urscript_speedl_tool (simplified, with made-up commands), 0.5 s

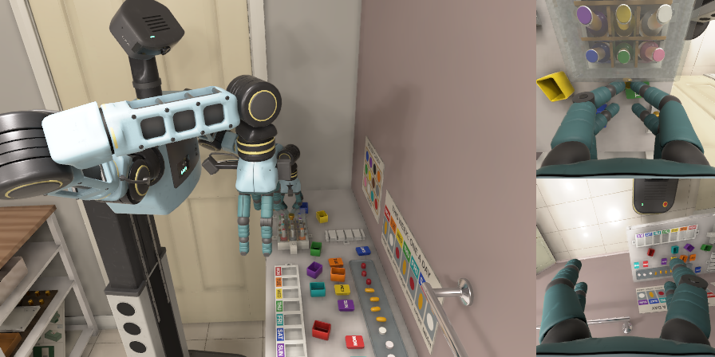R -31 375 545, 0 100 0, 15 0 99, 112, tips 19 -66 131, 19 66 131, -19 66 131, -19 -66 131. L 43 772 1217, 0 100 -1, -100 0 2, 5, tips 19 13 132, 19 -8 132, -19 -17 131, -19 17 131. Base. Camera 831, -2 46 89, 100 5 0

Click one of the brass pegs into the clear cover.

right: speedl(in_tool([0.003, -0.001, -0.001, 0.00, 0.00, 0.00]), a=5)
right: rq_move(0)
right: set_thumb([0.000, 0.000, 0.000])
right: set_index([0.000, 0.000, 0.000])
right: set_middle([0.000, 0.000, 0.000])
right: set_ring([0.000, 0.000, 0.000])
left: speedl(in_tool([0.000, -0.001, 0.002, 0.00, 0.00, 0.00]), a=5)
left: rq_move(255)
left: set_thumb([0.000, -0.026, -0.010])
left: set_index([0.000, -0.010, -0.004])
left: set_middle([0.000, 0.000, 0.000])
left: set_ring([0.000, 0.000, 0.000])
set_base([0.000, 0.000, 0.000])
